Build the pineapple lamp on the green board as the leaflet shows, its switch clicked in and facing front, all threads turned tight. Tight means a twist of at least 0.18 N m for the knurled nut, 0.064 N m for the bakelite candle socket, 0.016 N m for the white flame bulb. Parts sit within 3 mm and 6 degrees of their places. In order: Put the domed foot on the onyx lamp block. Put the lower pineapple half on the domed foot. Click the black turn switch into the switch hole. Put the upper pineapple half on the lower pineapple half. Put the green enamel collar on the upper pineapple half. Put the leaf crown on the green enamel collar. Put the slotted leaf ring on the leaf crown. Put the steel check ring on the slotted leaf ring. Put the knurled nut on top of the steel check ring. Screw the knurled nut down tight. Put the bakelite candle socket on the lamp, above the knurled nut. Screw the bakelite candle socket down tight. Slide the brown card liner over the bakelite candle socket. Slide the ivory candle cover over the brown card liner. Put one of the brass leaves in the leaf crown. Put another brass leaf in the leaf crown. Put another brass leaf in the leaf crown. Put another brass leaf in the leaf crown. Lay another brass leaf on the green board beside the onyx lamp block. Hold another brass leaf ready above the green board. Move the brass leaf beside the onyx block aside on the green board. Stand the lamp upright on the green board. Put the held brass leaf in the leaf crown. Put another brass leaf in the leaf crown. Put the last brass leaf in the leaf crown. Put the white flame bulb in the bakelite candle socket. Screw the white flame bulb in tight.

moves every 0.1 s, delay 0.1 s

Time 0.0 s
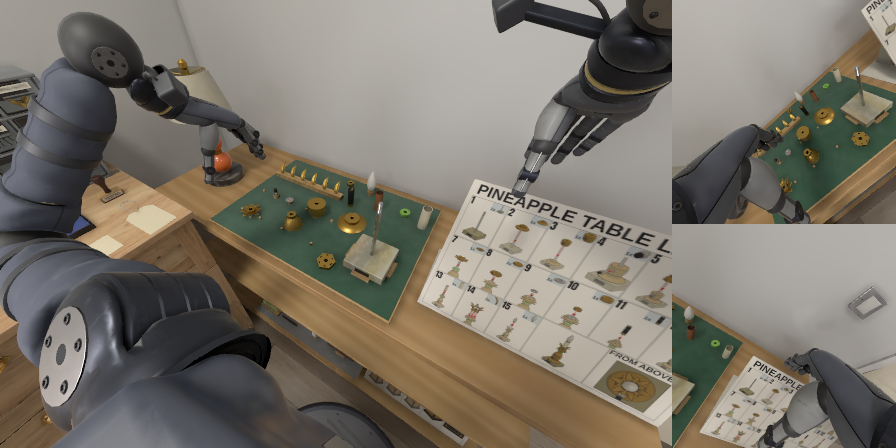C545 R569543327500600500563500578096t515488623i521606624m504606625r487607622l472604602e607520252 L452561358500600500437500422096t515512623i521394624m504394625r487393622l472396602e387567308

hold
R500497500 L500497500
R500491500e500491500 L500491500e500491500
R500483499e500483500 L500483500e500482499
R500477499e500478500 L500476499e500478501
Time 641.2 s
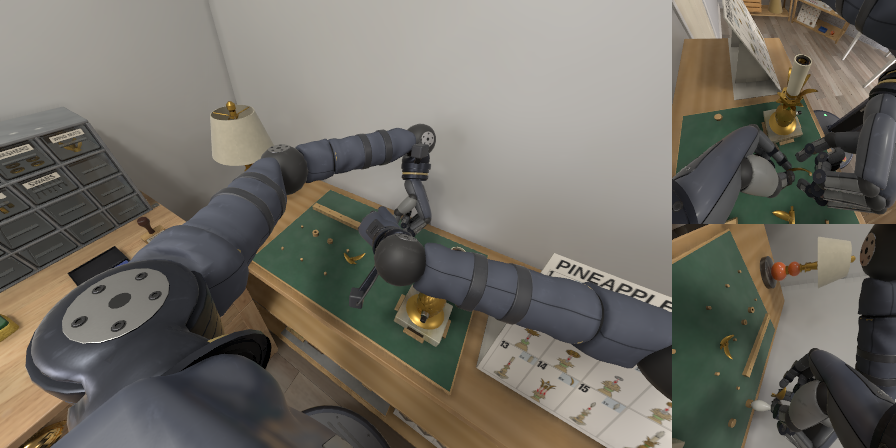C545 R531602347552571547438494578011t515529624i515565626m506544573r490540565l479539559e594564271 L536604351438573470426459553000t515462625i516447626m506457571r490459563l479461557e476561354

Rt500505500i500493500
Rt500505500i501494500
Rt500504500i501494500
Rt500504500i501493500
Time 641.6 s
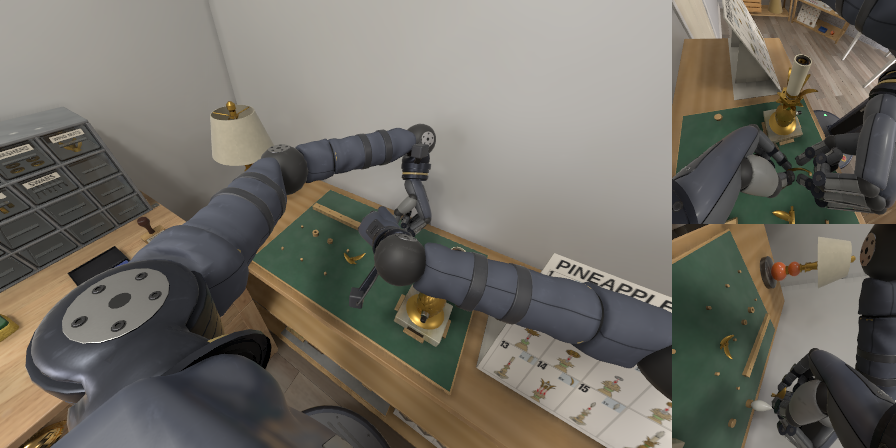C545 R531602347552571547438494578001t515534624i516558626m506544574r490540566l478539560e594564271 L536604351438573470426459553000t515462625i516447626m506457571r490459563l479461557e476561354

Rt500505500i501494500
hold
Rt500502499i500496499
Rm500500499r500501499l501500499
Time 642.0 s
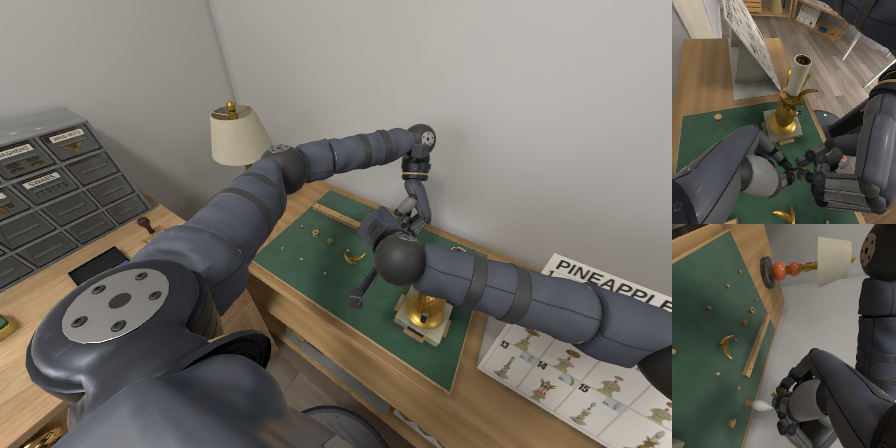C545 R531602347552572547438494578000t515537625i517553626m506544574r490540566l478539560e594564271 L536604351438573470426459553000t515462625i516447626m506457571r490459563l479461557e476561354

Rr500501498l501500498
Rm500500498
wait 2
Lt500498499i500501499m500500499
Lt501500500i500501500m500500499
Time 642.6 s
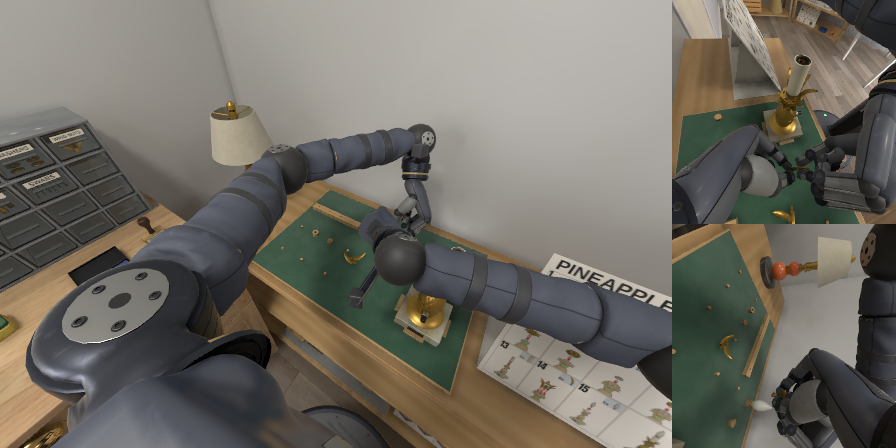C545 R531602347552571547438494578000t515536624i516552626m506544572r490541564l479539558e594564271 L536604351438573470426459553000t515462625i516447626m506457571r490459563l479461557e476561354

Lt500502500i500498500m500500501
Lt500503500i500497500m500500501
Lt500504500i500496500
Lt500505500i499493500r500500501l500500501
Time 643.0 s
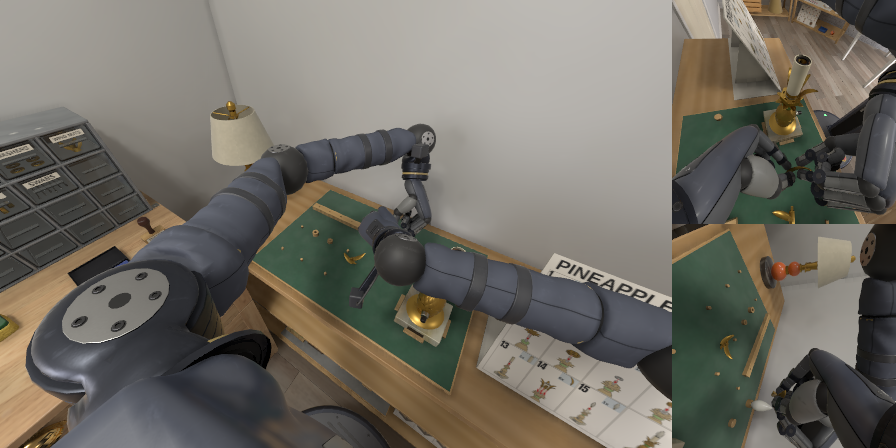C545 R531602347552572547438494578000t515536624i516552626m506544572r490541564l479539558e594564271 L536604351438573470426459553000t515464625i516445625m506457572r490459563l479461557e476561354

Lt500503500m500500501r500500502
Lm500500502l500500502
Lr500500502
hold
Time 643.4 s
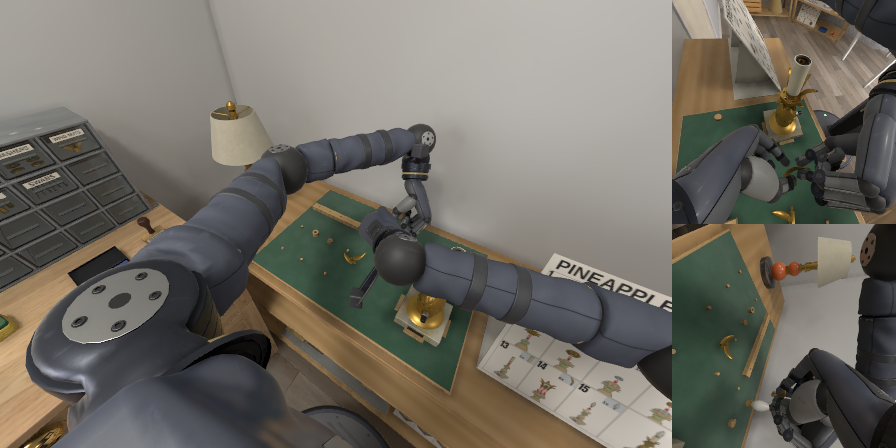C545 R531602347552572547438494578000t515536624i516552626m506544572r490541564l479539558e594564271 L536604351438573470426459553005t515468625i516439625m506457573r490459565l478461559e476561354

hold
hold
L504496502t500505500i499495500
L508491505500500499500
L513489507498499496500
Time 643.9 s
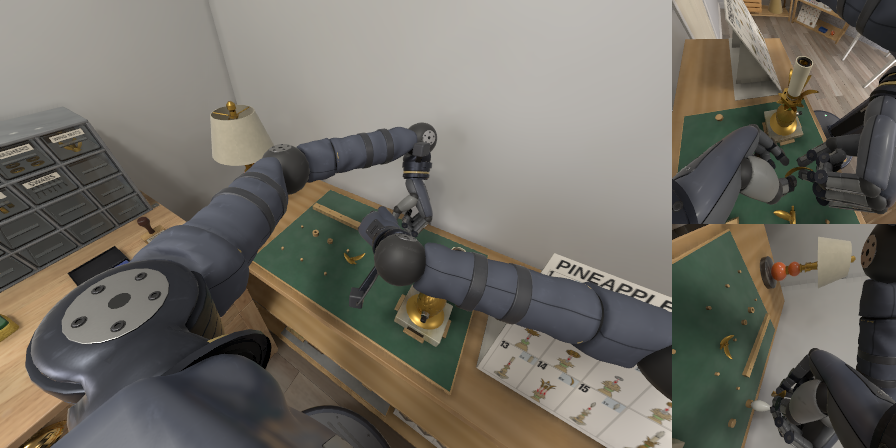C545 R531602347552571547438494578000t515536624i516552626m506544572r490541564l479539558e594564271 L538603352438573470426459553009t515470625i515437625m506457574r490460566l478461559e477561354

L515490509497498493500i500498500
L514494510495497490500
R500499500 L513497510494496489500
R501495500499501501500 L511501508494495488500
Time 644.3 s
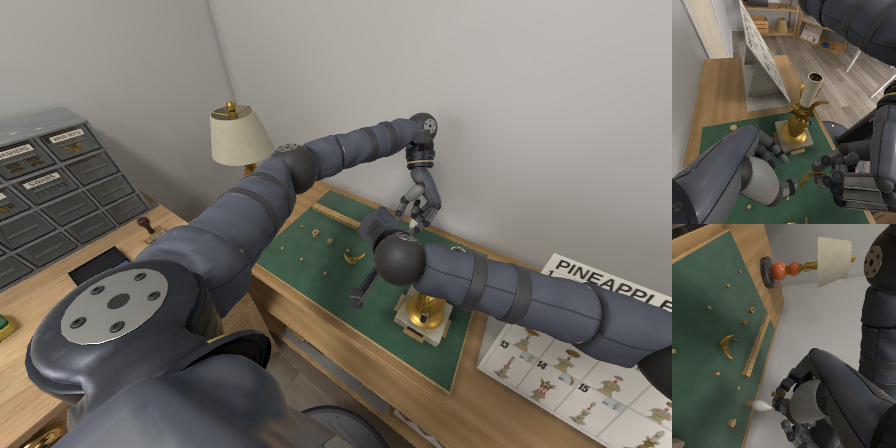C545 R531602347552571547438494578000t515536624i516552626m506544572r490541564l479539558e594564271 L544600356448577463420471552012t515473625i515434625m506457574r490460566l478461559e481560353

R502489499497503501500 L510504506494495488500
R504481498495507502500 L508505505494495489500
R506475498493509503500 L508505504494495489500
R509474498491512504500e495476506 L507505503495495490500
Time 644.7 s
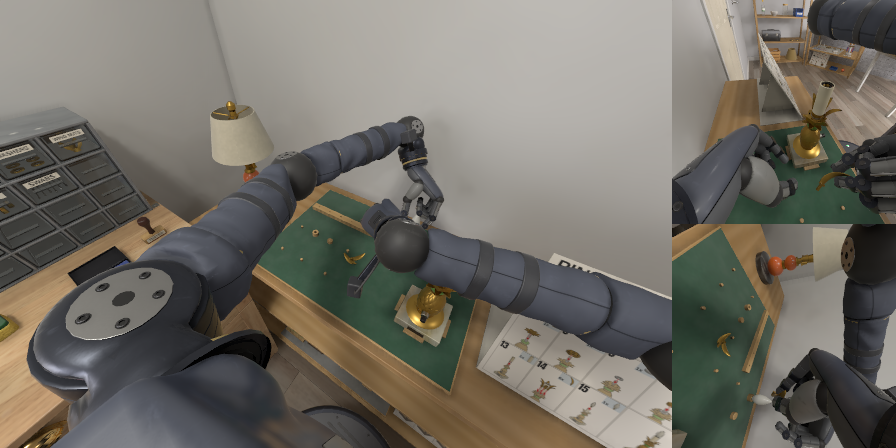C545 R532596346553575539444497583000t515536624i516552626m506544572r490541564l479539558e593562271 L549601358465581453413490548012t515473625i515434625m506457574r490460566l478461559e480564353

R511475498490514505500e495466506 L508505502495495490500e494509500
R511477500490515506500e494462504 L508505501495495490500
R511480500491515506500e495461501 L507505501495495491500
R512484500491515506500e495469500 L507506500495495492500
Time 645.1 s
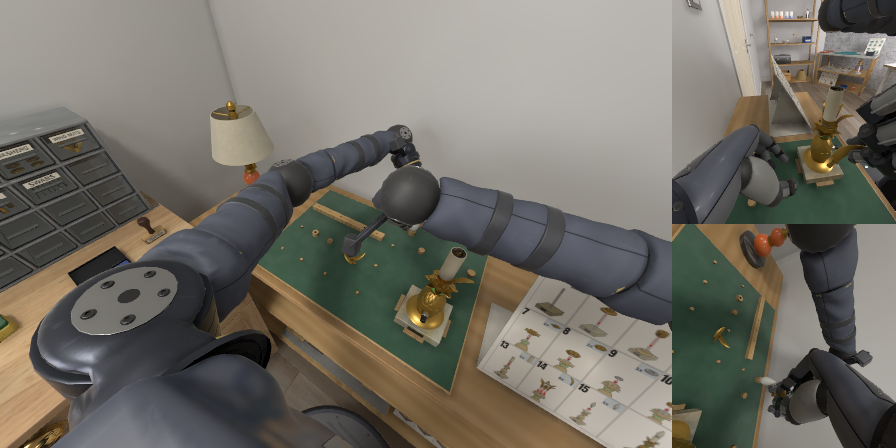C545 R537587345552584517462506592000t515536624i516552626m506544572r490541564l479539558e591549273 L553604358481581445409507541012t515473625i515434625m506457574r490460566l478461559e478568353

R513486501492516507500e495480500 L508505500495495491500
R513488502492516507500e494480500 L509505500495494491500
R513490501492516507500e495485500 L509505498495494491500
R513491501493516507500e497492500 L509505497495494490500
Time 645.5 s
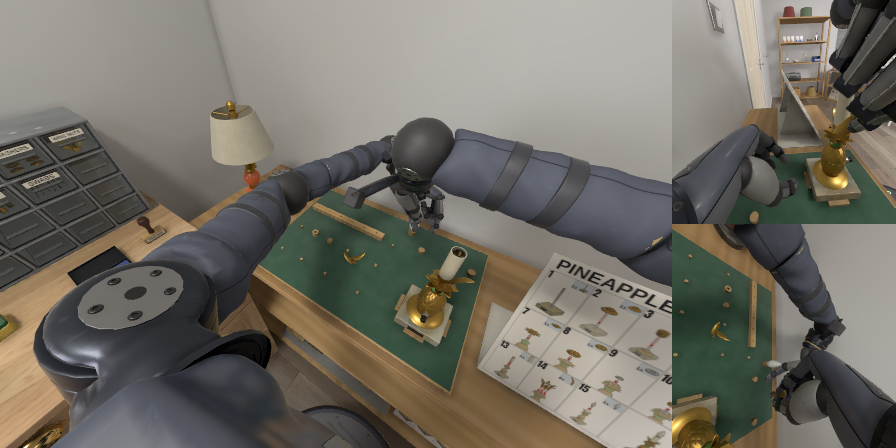C545 R542582344546589497481513597000t515536624i516552626m506544572r490541564l479539558e588537274 L557605358494579438408520534012t515473625i515434625m506457574r490460566l478461559e476573352

R513493500494516508500e498491499 L509506496495494490500
R514494500495516508500e499486497 L511505495495494489500
R514494500495516508500 L511505494495494489500
R513495500495516508500 L511505493495493489500
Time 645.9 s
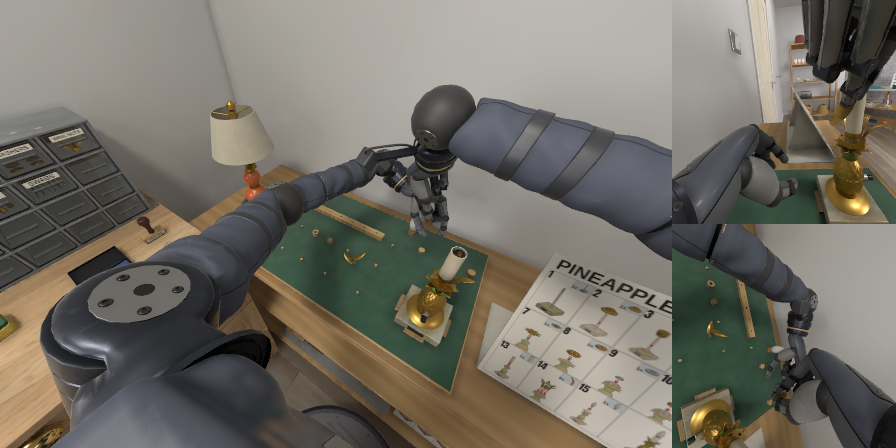C545 R548578344530592477505523597000t515536624i516552626m506544572r490541564l479539558e588532273 L562607356514572432410538522012t515473625i515434625m506457574r490460566l478461559e473580350

R513497499495516508500 L512506492495493488500
R514498499495516508500e503500498 L513506490495493488500
R514499498496516508500e504494496 L514505488495493488500
R513499497497516508500e504494497 L514504486496493488500
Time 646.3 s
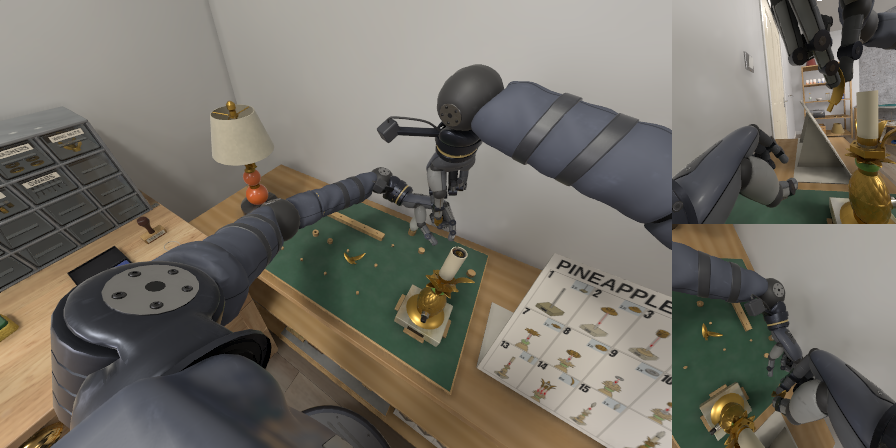C546 R553577343511593464525532591000t515536624i516552626m506544572r490541564l479539558e588533273 L568610352533563430417555510012t515473625i515434625m506457574r490460566l478461559e470588347

R513500497497516508500e506501497 L514504485496493488500
R513501497497517508500e507504497 L513503485496493489500
R513503496497517508500 L512503486497494490500e499524483
R512503495497517508500 L510502488498495491500e501522484
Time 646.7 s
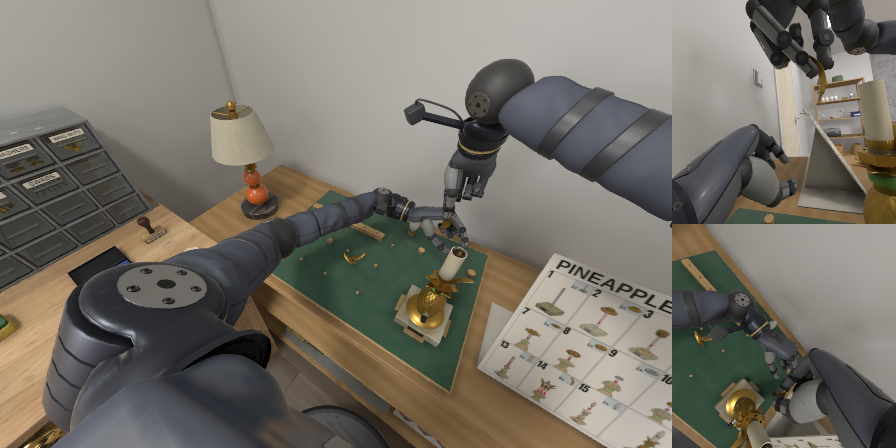C545 R557577342490591460542540581000t515536624i516552626m506544572r490541564l479539558e591532271 L575611346550552431427568498012t515473625i515434625m506457574r490460566l478461559e468597342

R512504494498517507500 L509501489498496493500e501516487
R511505493498516507500 L506501492499497495500
R511506492498516508500 L504501494500498497500
R511507491499517508500 L502500497
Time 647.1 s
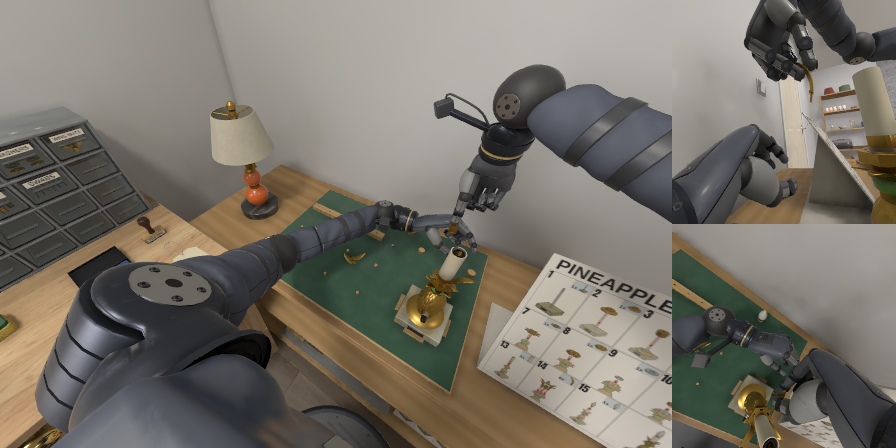C545 R562579339470588462556548567000t515536624i516552626m506544572r490541564l479539558e596535268 L579611342559546433434575493012t515473625i515434625m506457574r490460566l478461559e468605336

R511508491499518507500
R509509490499517507500
R508510488499517507500
R507511487500516507500
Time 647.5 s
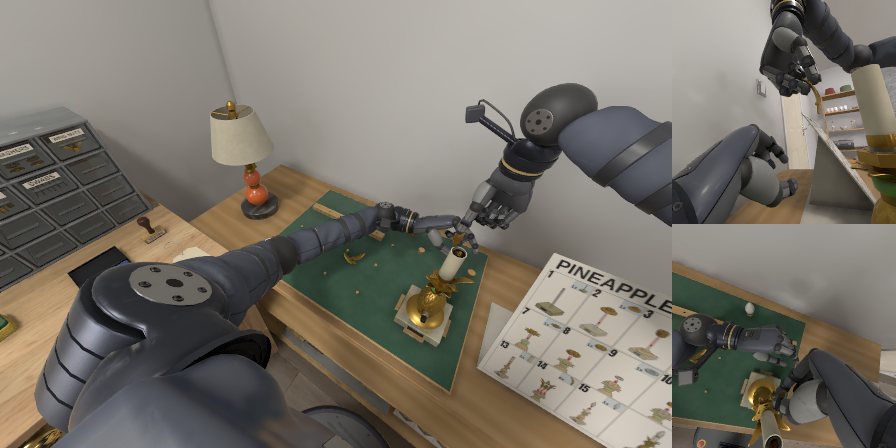C545 R565583335452583472566556550000t515536624i516552626m506544572r490541564l479539558e603540263 L579611342559545433434575493012t515473625i515434625m506457574r490460566l478461559e468605336

R506512486500515506500e518507482
R504512486500513505500e515508485
R502512487500510504500e513509486
R500510490500506502500
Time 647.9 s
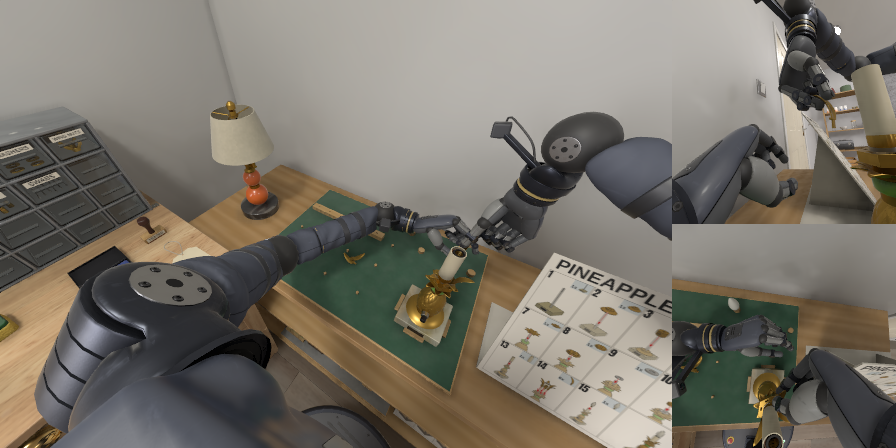C545 R567588330440578483570562536000t515536624i516552626m506544572r490541564l479539558e611544256 L579611342559545433434575493012t515473625i515434625m506457574r490460566l478461559e468605336

R499507492499503501500
R499504496
hold
hold
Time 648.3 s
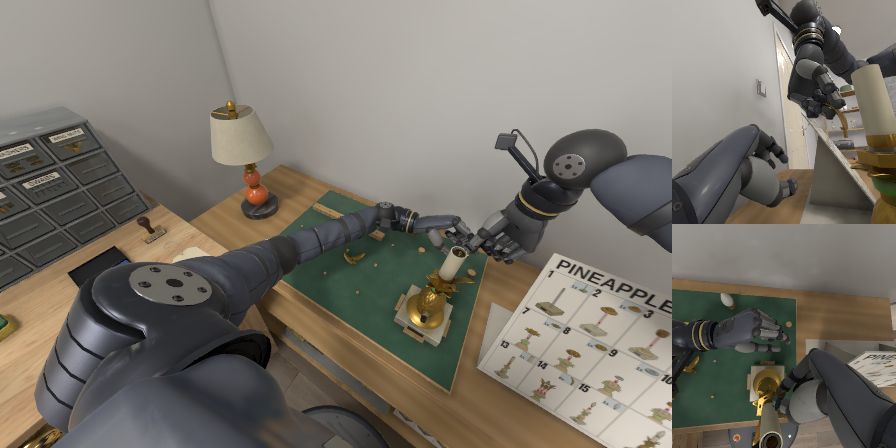C545 R567590327438577486571563532000t515536624i516552626m506544572r490541564l479539558e614546253 L579611342559545433434575493012t515473625i515434625m506457574r490460566l478461559e468605336

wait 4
R499502497
R498503494499501501500
R498504493498502501500
R498504494498502501500
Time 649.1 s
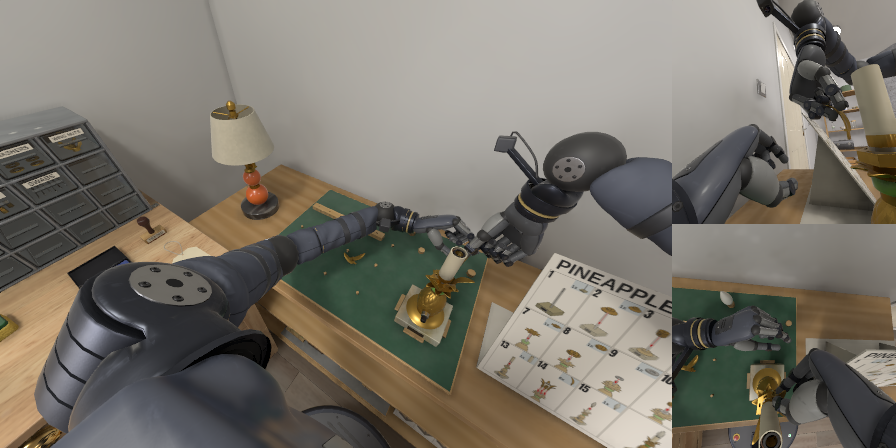C545 R566591326437577485570564532000t515536624i516552626m506544572r490541564l479539558e614546252 L579611342559545433434575493012t515473625i515434625m506457574r490460566l478461559e468605336

R498504495498502501500
R498503496
R499502498499500500500
R500500499
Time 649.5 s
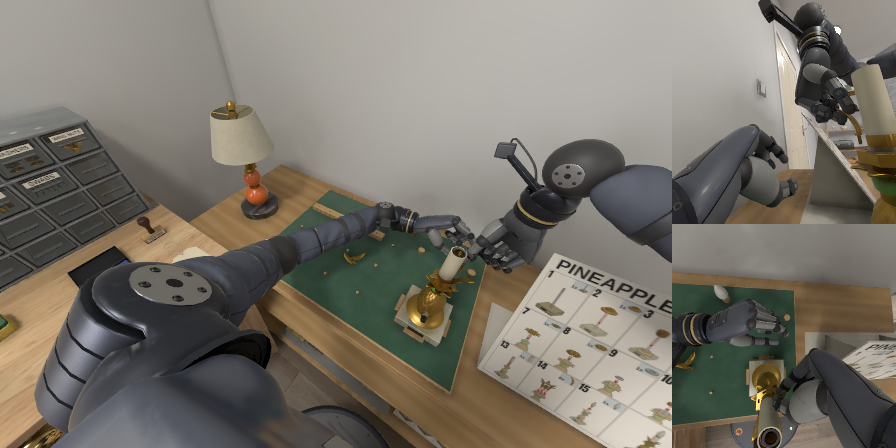C545 R565593324436575485570565528000t515536624i516552626m506544572r490541564l479539558e615547252 L579611342559545433434575493012t515473625i515434625m506457574r490460566l478461559e468605336

hold
hold
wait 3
R500502500500501503500
R500504500500502505500
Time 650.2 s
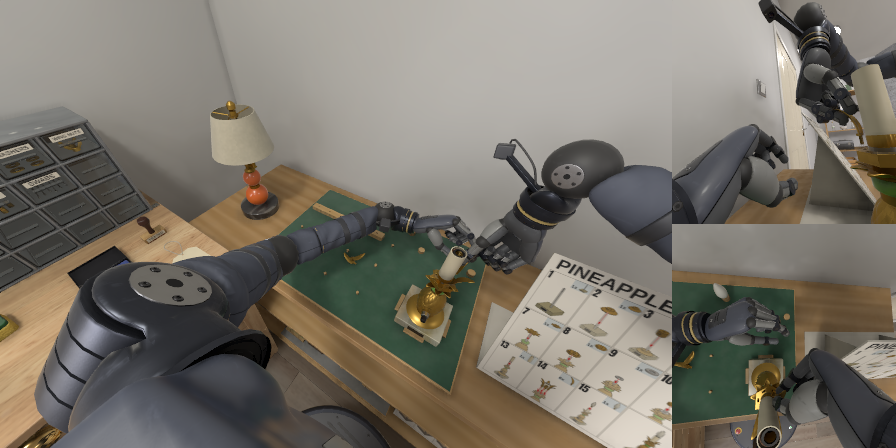C545 R565593324436575485570565528000t515536624i516552626m506544572r490541564l479539558e615547252 L579611342559545433434575493012t515473625i515434625m506457574r490460566l478461559e468605336

R501504499500502504500
R501503500
R500503500
R499503500
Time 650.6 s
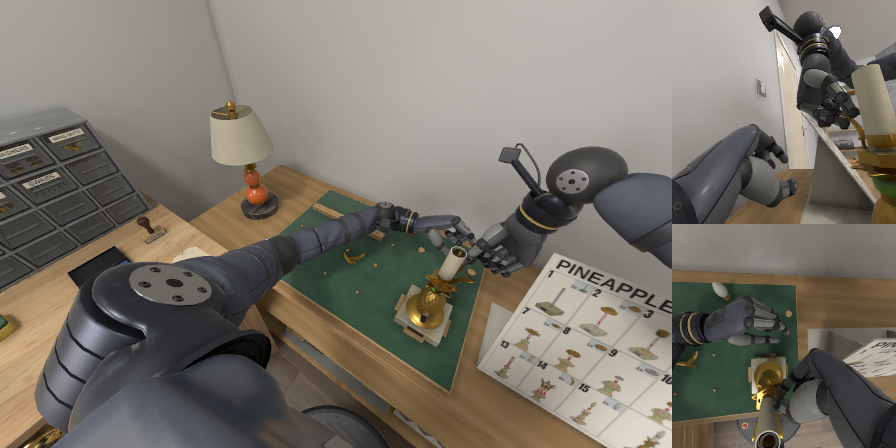C545 R565594324432572486568569526000t515536624i516552626m506544572r490541564l479539558e615550251 L579611342559545433434575493012t515473625i515434625m506457574r490460566l478461559e468605336

R500503500
L500500500
hold
hold
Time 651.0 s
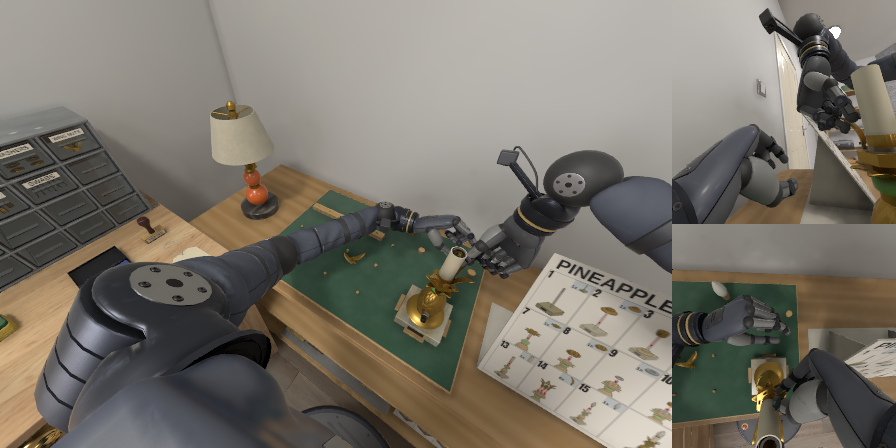C545 R565596324432572486568569526000t515536624i516552626m506544572r490541564l479539558e616550251 L579611342559545433434575493012t515473625i515434625m506457574r490460566l478461559e468605336

hold
hold
hold
R500502499
R500503499
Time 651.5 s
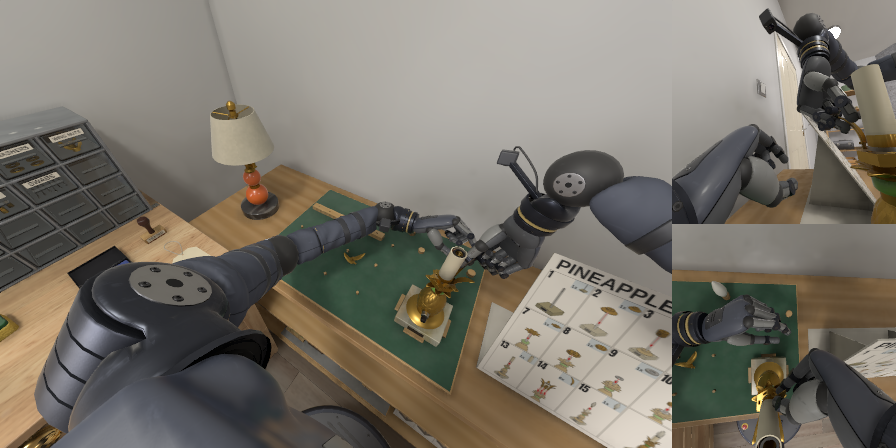C545 R565596324432572486568569526000t515536624i516552626m506544572r490541564l479539558e616550251 L579611342559545433434575493012t515473625i515434625m506457574r490460566l478461559e468605336

R500504500
R500504500
hold
hold
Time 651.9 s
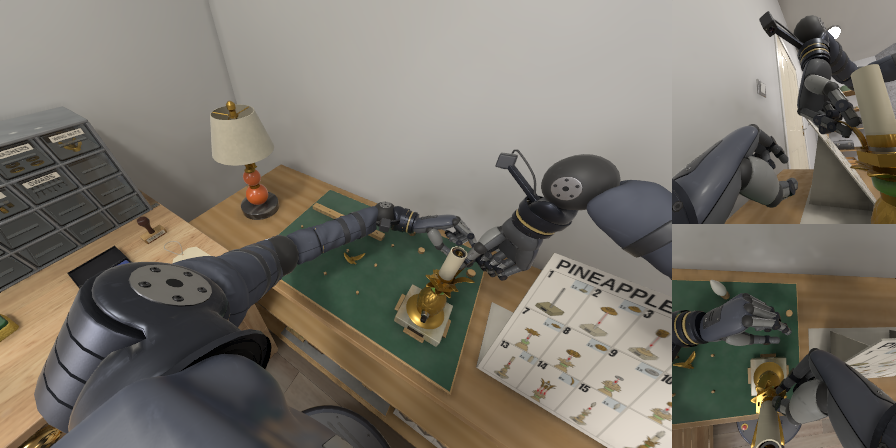C545 R565597324432572486568569526000t515536624i516552626m506544572r490541564l479539558e616551250 L579611342559545433434575493012t515473625i515434625m506457574r490460566l478461559e468605336

hold
Rt500502500i500499500
R500501500t500501500i500501500
R501501501t500499500i500502500
